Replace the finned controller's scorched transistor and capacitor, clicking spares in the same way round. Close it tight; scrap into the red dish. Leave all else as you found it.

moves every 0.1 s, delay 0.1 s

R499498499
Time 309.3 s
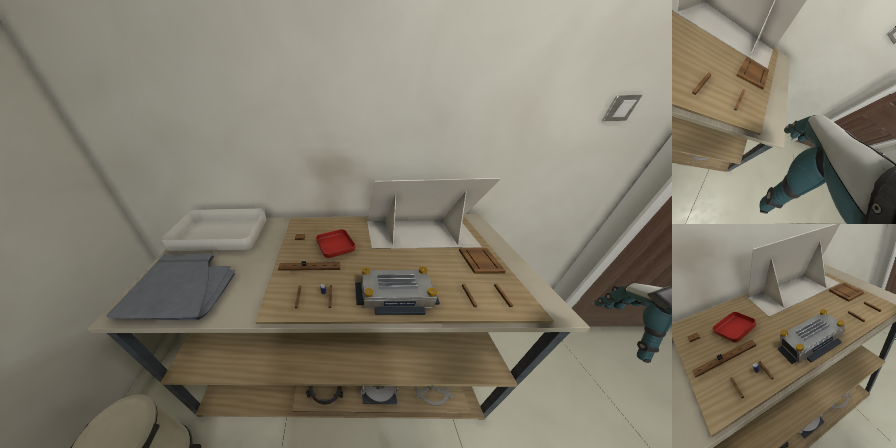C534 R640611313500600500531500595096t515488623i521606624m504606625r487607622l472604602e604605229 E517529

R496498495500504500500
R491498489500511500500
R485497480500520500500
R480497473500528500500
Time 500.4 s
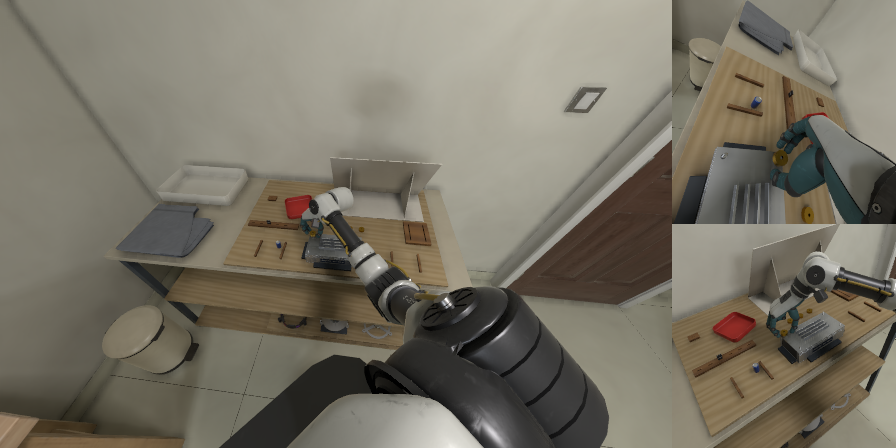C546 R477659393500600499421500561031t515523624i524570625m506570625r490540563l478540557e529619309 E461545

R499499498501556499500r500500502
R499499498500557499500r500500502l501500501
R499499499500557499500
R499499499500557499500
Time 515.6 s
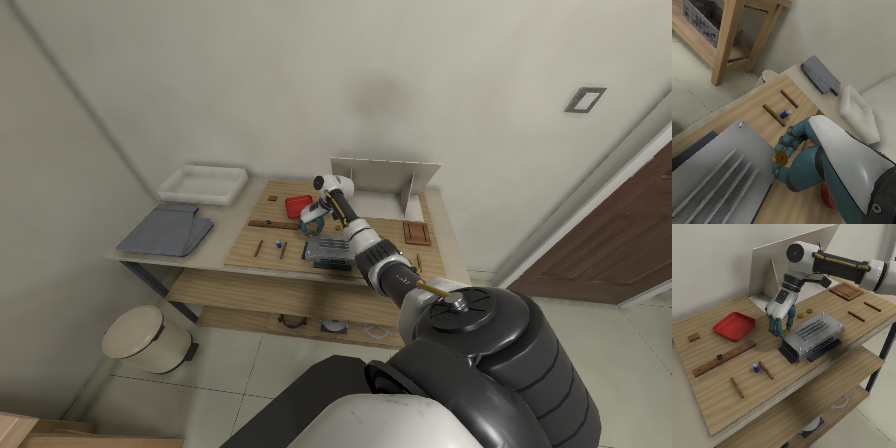C546 R477659393500600501401500489015t515532624i524562625m506562625r490543556l478542551e524608321 E461545

R501497499499481500500t500521492i497487495
R501497498499491500500t500520493m500490496
hold
hold
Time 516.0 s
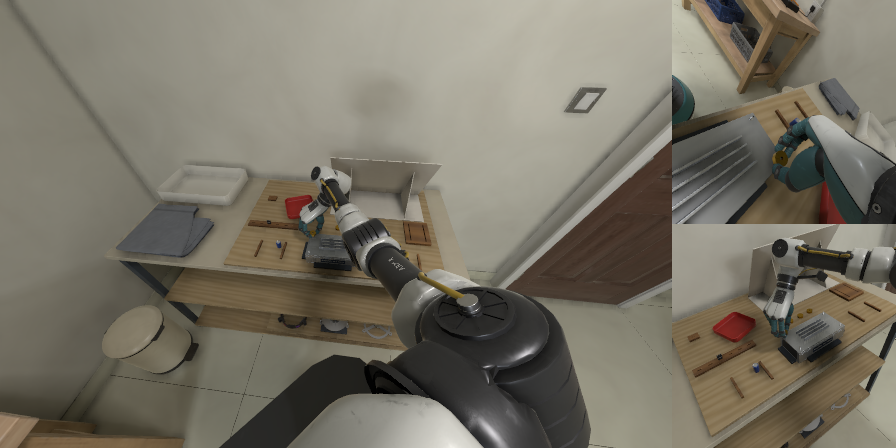C546 R477659393500600500406500466015t515532624i524561625m506562625r490543556l478542551e516597328 E461545

R501498498500503499500t500516495i498490497m500492497
R501498499500507499500t500507498i499496499m500497499
R501498499500516499500t500499500i500501500m500501500
R501498499500526500500t500497500i500503500m500502500
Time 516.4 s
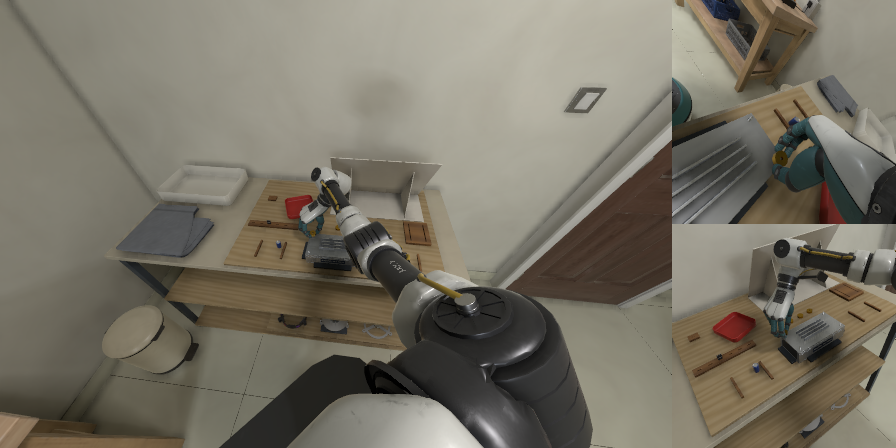C546 R477659393500600500404501472016t515531624i525562626m506562625r490543556l478542551e517599327 E461545

R501498498500532500500t500495500i500504500m500504500
R501498497500537500500t500493500i499506500m500506500r500500503l500499503
R500498497500543500500t500496500i499506499m500506499r500499504
R499498497500549501500i499503500m500503500r500498507l501498506
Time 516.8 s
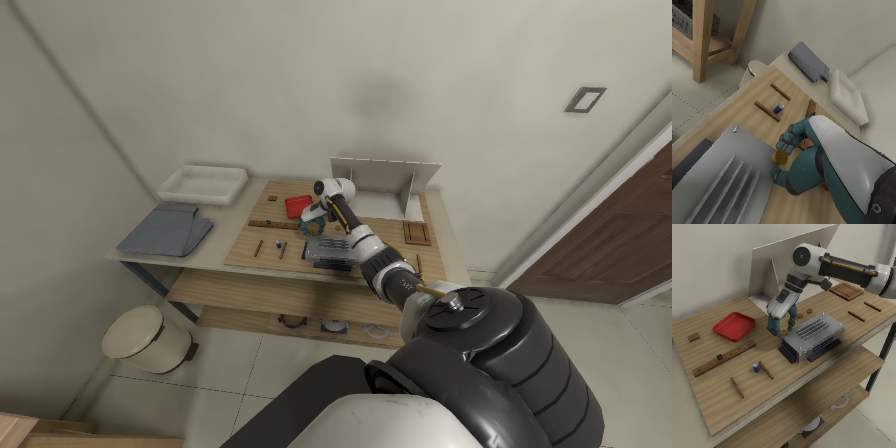C546 R477659393501600500402501517028t515525624i524568626m506568625r490542558l478541552e526611318 E461545

R498498498500552501500l500499503
R498499498500555501500i500499500r500500503l500500503
R498499498501556500500r500500502l500500502
R499499498501557499500r500500502
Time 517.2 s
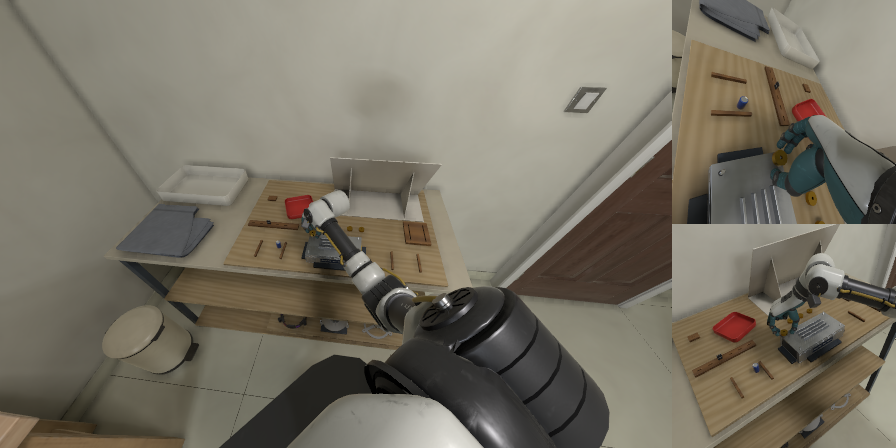C546 R477659393500600499446500584031t515524624i524570625m506570625r490541564l478540558e525623302 E461545

R499499498500557499500
R498499499500557499500r500500502l501500501
R498499499500557499500
R498499499500557499500
